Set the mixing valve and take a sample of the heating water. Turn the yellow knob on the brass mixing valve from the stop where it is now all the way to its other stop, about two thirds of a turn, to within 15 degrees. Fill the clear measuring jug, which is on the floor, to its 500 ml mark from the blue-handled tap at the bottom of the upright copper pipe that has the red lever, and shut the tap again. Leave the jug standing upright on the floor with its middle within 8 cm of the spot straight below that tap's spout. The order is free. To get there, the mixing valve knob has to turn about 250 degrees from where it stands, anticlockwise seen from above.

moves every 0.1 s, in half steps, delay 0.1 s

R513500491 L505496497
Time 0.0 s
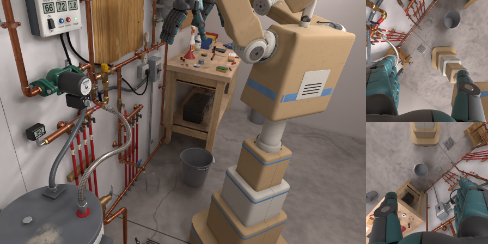C531 R549562653501600500411500455156t500404681i543593684m514593684r486593684l457593684e611522604 L510561547500600500589500546157t500597680i543407683m514407683r486407683l457407683e524485465

Re501502497 L502498496
L495500496501502502500
L486506497501506504500
L474510498502510506500
L463514499501514509500
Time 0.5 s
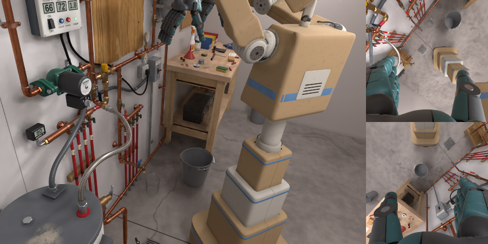C531 R549562653501600499411500455156t500404681i543593684m514593684r486593684l457593684e611520604 L506563547498600501591501542157t500597680i543407683m514407683r486407683l457407683e521487464

Re499512503 L453520498502516511500
L444526499503520515500
L435532503504522517500
L428536505503524519500
L423540504505524521500
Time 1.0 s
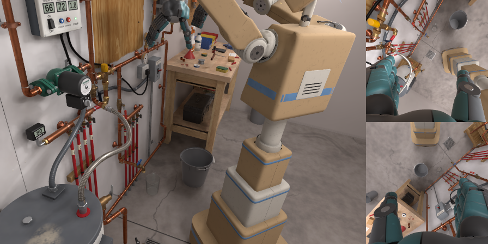C531 R548562654501600500411500455156t500404681i543593684m514593684r486593684l457593684e611521604 L489572549486599505596512524157t500597680i543407683m514407683r486407683l457407683e508499463

L420542506504526524500
L416546509504526527500
L416548509504524527500e464570500
Re499512503 L422550510504524527500e462586497
L424550508503522529500e466594496
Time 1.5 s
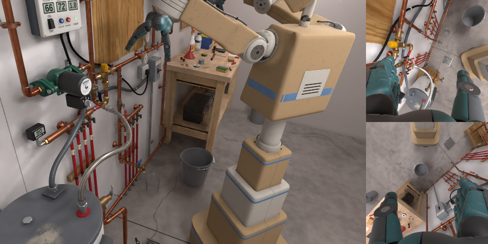C531 R548561654501600500411500455156t500404681i543593684m514593684r486593684l457593684e611521604 L465586553468594513595532501157t500597680i543407683m514407683r486407683l457407683e496521462

Re498510501 L427548506503520529500e471596496
Re500508500 L434548506503518529500
L442546503500516529500
L448542502500514529500
L453540503499512527500
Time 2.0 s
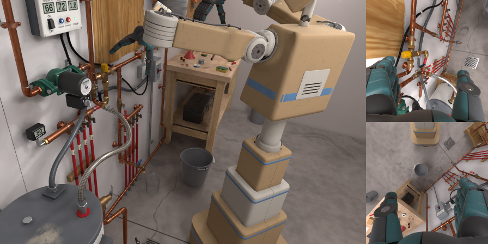C531 R548562654501600500411500455156t500404681i543593684m514593684r486593684l457593684e611521604 L446600557449584520583554486157t500597680i543407683m514407683r486407683l457407683e490544460

L461534500500510524500
L470532499499508523500
Re498512501 L476526497498506518500
Re499514503 L482520498498504516500
Re498506497 L486514497497502514500
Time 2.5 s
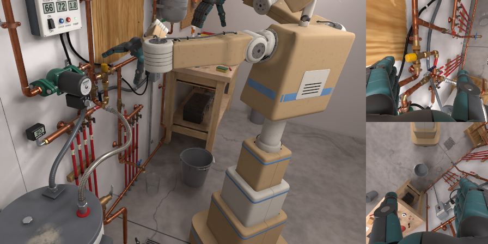C531 R548561654501600500411500455156t500404681i543593684m514593684r486593684l457593684e611522605 L436610557437574523571567479157t500597680i543407683m514407683r486407683l457407683e491563460

Re500496493 L492512496498502511500
L497506495
L499500496501500504500
hold
L505494497500500500500
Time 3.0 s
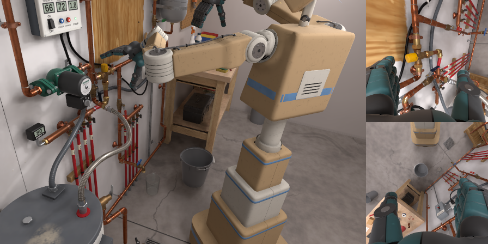C531 R548562653501600500411500455156t500404681i543593684m514593684r486593684l457593684e611521604 L435612557433571523567571478157t500597680i543407683m514407683r486407683l457407683e492569460

hold
hold
hold
hold
R517502489 L505492494
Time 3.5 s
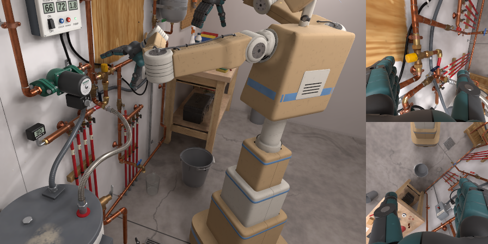C531 R548562654501600499411500455156t500404681i543593684m514593684r486593684l457593684e611521604 L435612557433571522567571477157t500597680i543407683m514407683r486407683l457407683e492569460

L507490493
L505492494
R515502490e498502494
Re498492489
hold
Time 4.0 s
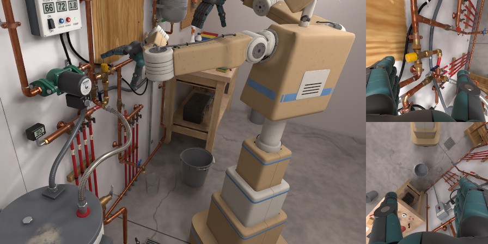C531 R549562654501600500411500455156t500404681i543593684m514593684r486593684l457593684e611523605 L435612557433571522567570477157t500597680i543407683m514407683r486407683l457407683e491567459

Lt500498501i500501501m500501501r500501501l500501501
Lt500480508i500513506m500513506r500513506l500513506
Lt500437514i500531511m500531511r500531511l500531511
Lt500397503i500555512m500555512r500555512l500555512
Lt500373475i500564506m500564506r500564506l500564506
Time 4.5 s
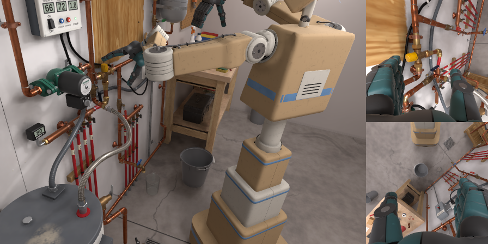C531 R549562654501600500411500455156t500404681i543593684m514593684r486593684l457593684e611522605 L435612557433571522567570477089t500551694i543436694m514436694r486436694l457436694e491567459

Li500544502m500544502r500544502l500544502
hold
Lt500474485m500503500r500503500
Lt500483489i500514496m500516496r500516496l500514496
Lt500494493i500520482m500519484r500519484l500520482
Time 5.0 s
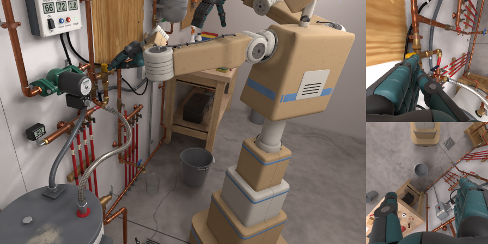C531 R549562654501600500411500455156t500404681i543593684m514593684r486593684l457593684e611522605 L435612556433571522567571477000t500483682i543471697m514471697r486471697l457471697e491567459

Lt500509496i500522462m500524463r500524463l500521462
Lt500516497i500517455m500515453r500515453l500520452
Li500520461m500515463r500515463l500521460
Li500521468m500519470r500519470l500519473
Lt500519509i500522476m500517478r500517478
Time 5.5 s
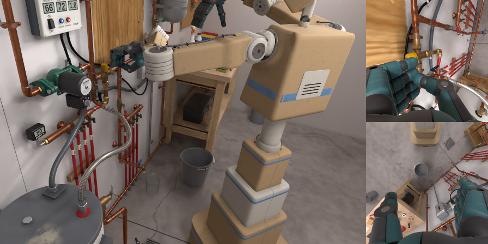C531 R549562654501600500411500455156t500404681i543593684m514593684r486593684l457593684e611522605 L435612557433571522567571477000t500479665i543469667m514469667r486469667l457469667e491567459

Lt500517510m500513482r500513482l500519484
L496498498t500516510m500510486r500510486
L465508502t500509504i500511490m500503494r500503494l500510492
L435518508t500506503m500503495r500503495l500507494
L424514516501500502500t500503502m500503497r500503497
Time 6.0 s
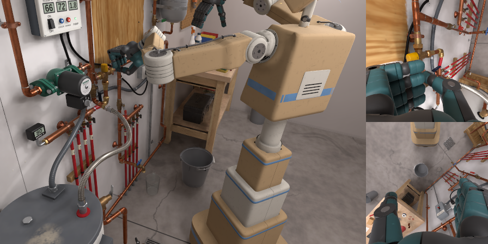C531 R549562654501600500411500455156t500404681i543593684m514593684r486593684l457593684e611521604 L427614558433571522568570477000t500499676i543486648m514486648r486486648l457486648e492573462

Re500508500 L425500522t500500502m500502498r500502498
L433492522i500503499
L443492519l500502499
L454492514t500500502m500500499r500500499
L466492511t500501502
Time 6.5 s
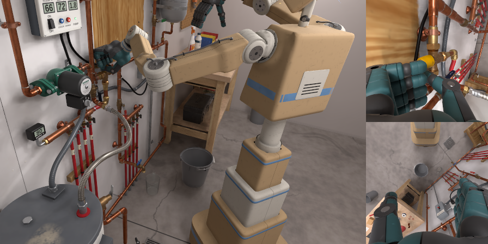C531 R548562654501600500411500455156t500404681i543593684m514593684r486593684l457593684e611521604 L409616563434571523568570477000t500500678i543489646m514489646r486489646l457489646e491583475

L483492511t500501502
R517502486 L496492512m500501500r500501500
L506494515t500499500
L509494520t500498500
Lt500498501
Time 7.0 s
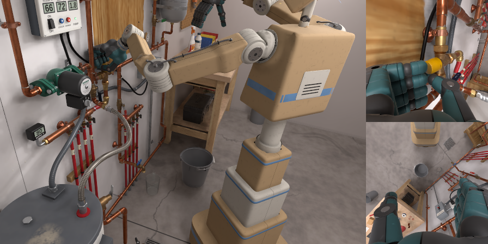C531 R548561653501600500411501454156t500404681i543593684m514593684r486593684l457593684e611523605 L407616565433571522567570477000t500500680i543491645m514491645r486491645l457491645e491586480

hold
L508492519
hold
L507494522
hold
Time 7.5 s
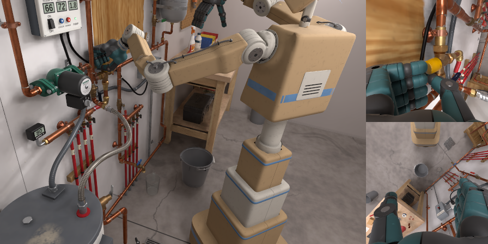C531 R549562653501600500411501455156t500404681i543593684m514593684r486593684l457593684e612524606 L407616565433571521567570477000t500500681i543491645m514491645r486491645l457491645e491586481

L509494520
L512494518
L520494518
L524492518
L528492517
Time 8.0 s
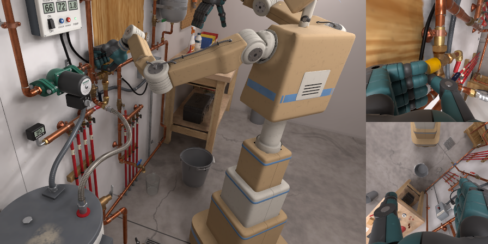C531 R548562653501600500411501455156t500404681i543593684m514593684r486593684l457593684e612524606 L407616565433571521567571477000t500497680i543491645m514491645r486491645l457491645e491586480

L533490516t500502501
L535488515t500503501
L535490515t500504501
L531490517t500504501
L528490517t500505501
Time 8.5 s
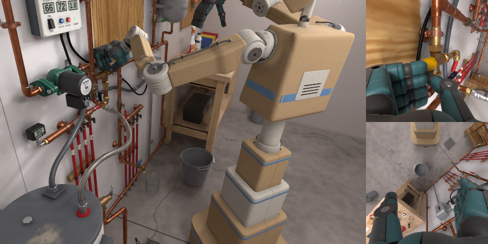C531 R549561653501600500411501455156t500404681i543593684m514593684r486593684l457593684e612524606 L411616564432571520567571478000t500498680i543491645m514491645r486491645l457491645e491586478

L524492518
hold
Lt500503501
hold
L512494518
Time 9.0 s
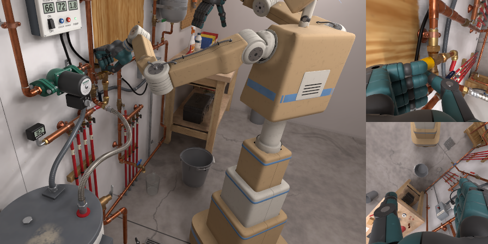C531 R549562653501600500411501455156t500404681i543593684m514593684r486593684l457593684e612524606 L413616564432571520567571478000t500500680i543491645m514491645r486491645l457491645e491586478

hold
hold
L517494518t500503502
L520494518
L520494518
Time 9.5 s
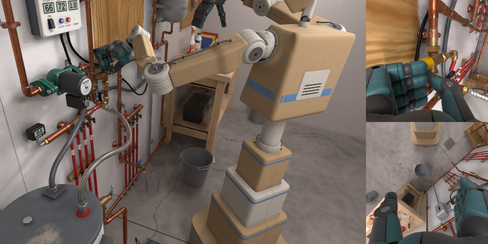C531 R549562653501600500411501455156t500404681i543593684m514593684r486593684l457593684e612523606 L413615564432571520567571478000t500500680i543491645m514491645r486491645l457491645e491586478

L518494516
L517494518
hold
L511496519
hold
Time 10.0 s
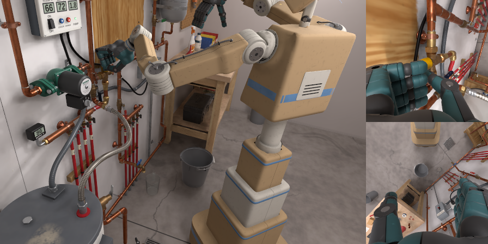C531 R550562653501600500411500455156t500404681i543593684m514593684r486593684l457593684e612523606 L415615565432571520567571477000t500502681i543491645m514491645r486491645l457491645e492586477

L502498518
L500498517t500499500
hold
L496500515t500497499
L495500513
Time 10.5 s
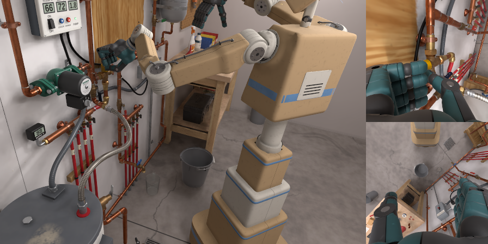C531 R550562653501600500411500455156t500404681i543593684m514593684r486593684l457593684e611523605 L417615566433571521567570477000t500503682i543491645m514491645r486491645l457491645e491587478

L493500514t500496499
L490500514t500495498
L489500512
L488500511t500494498
L487500513t500493498
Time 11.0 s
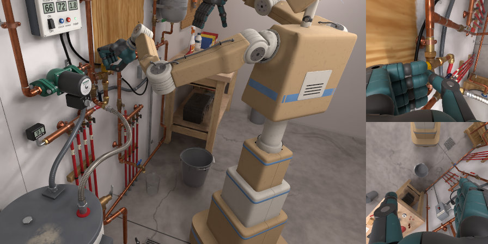C531 R550562652501600500411500455156t500404681i543593684m514593684r486593684l457593684e611522605 L417615567434572522568570477000t500503682i543491645m514491645r486491645l457491645e492587480

L487500513t500493497
L487500516t500492497
L487500516t500491497
R503500501 L487498516t500490496
L485498513
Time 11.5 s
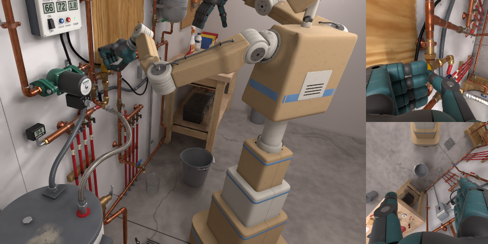C531 R550562653501600500411500455156t500404681i543593684m514593684r486593684l457593684e611522604 L418615569434572522568569477000t500503682i543491645m514491645r486491645l457491645e492589482

L485498513t500489496
R502496499 L486498515
Re501506502 L486498515t500488495
Re501510504 L486498515t500487495
Re501506502 L485498513t500487494
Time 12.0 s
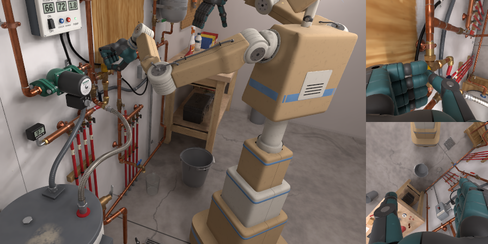C531 R550562653500600500411500455156t500404681i543593684m514593684r486593684l457593684e611522604 L418615570434572521569569477000t500503682i543491645m514491645r486491645l457491645e492590483

Re501500497 L485498513t500486494
Re501500497 L483498514
Re503498498 Lt500486494
L482496512
Lt500485493
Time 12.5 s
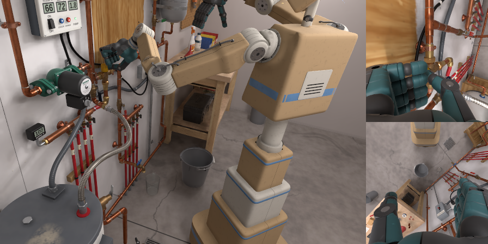C531 R550562653501600500411500455156t500404681i543593684m514593684r486593684l457593684e611521604 L419615572435573522569569477000t500502681i543491645m514491645r486491645l457491645e492591485

R501496497501500502500 L479496505
R503496493e499504503 L481494496
Re500502500 L485494488
L491492480
hold
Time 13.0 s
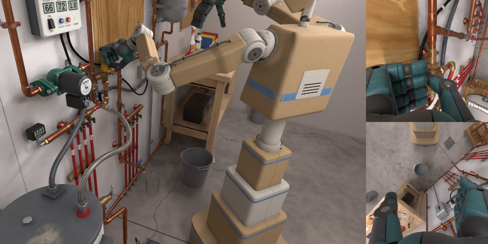C531 R548562654500600500411500455156t500404681i543593684m514593684r486593684l457593684e611522604 L417616576435572524568570477000t500494678i543491645m514491645r486491645l457491645e492591485

L491490480t500493496
L489490481t500494497
L487490480t500495497
L484490484
L482492484t500496498
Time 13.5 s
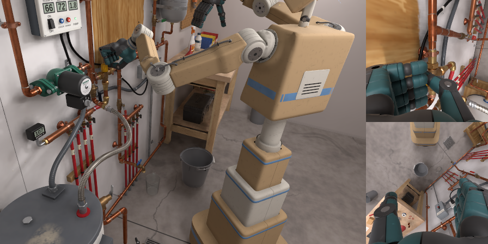C531 R549562654500600500411500455156t500404681i543593684m514593684r486593684l457593684e611524605 L417616576434571525568570477000t500496679i543491645m514491645r486491645l457491645e492591485

L479492483t500497498
L474494484t500497498
L470496484t500497498
L468498485t500496498
L464498486
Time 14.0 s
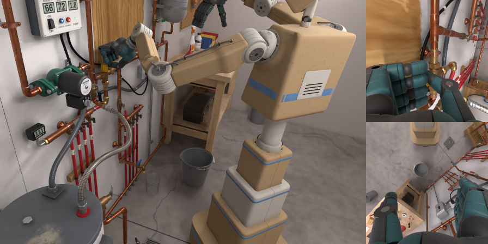C531 R550562654500600500411500455156t500404681i543593684m514593684r486593684l457593684e611523605 L416615576434571525568570477000t500500680i543491645m514491645r486491645l457491645e492591487

L459500486
L461502488
L473502489
L488498493
L502496496t500497499
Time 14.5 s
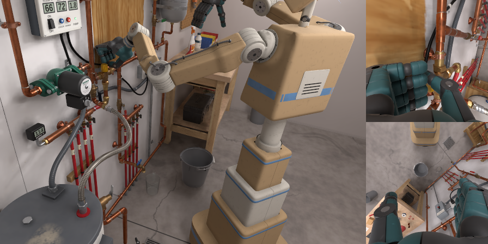C531 R548562654500600500411500455156t500404681i543593684m514593684r486593684l457593684e611523605 L411615579434571524568570477000t500497679i543491645m514491645r486491645l457491645e492592492

L518494498
R519502492 L544494490t500499500
L573494479
R522500490 L595494472t500502501
R522502490 L599496471t500503502
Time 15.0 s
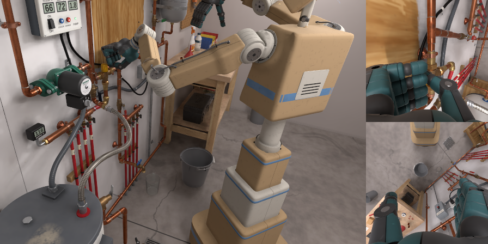C531 R548561654500600500411500455156t500404681i543593684m514593684r486593684l457593684e611522605 L425615575433570523567571477000t500496679i543491645m514491645r486491645l457491645e494594485

L563496482t500504502
R513504491 L520498491
hold
hold
R514500488 L504494495
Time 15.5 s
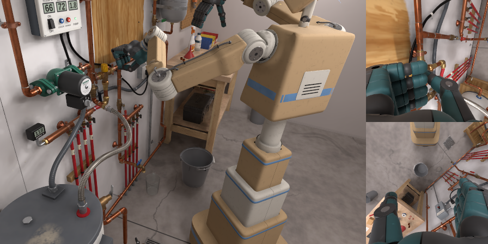C531 R548562654500600500411500455156t500404681i543593684m514593684r486593684l457593684e611523605 L432616573433571523567571477000t500499680i543491645m514491645r486491645l457491645e495595482

L507492496
Lt500505502i500498505m500498505r500498505l500498505
Lt500528509i500482524m500482524r500482524l500482524
Lt500559510i500451538m500451538r500451538l500451538
R514502488500500500500 Lt500583501i500432532m500432532r500432532l500432532
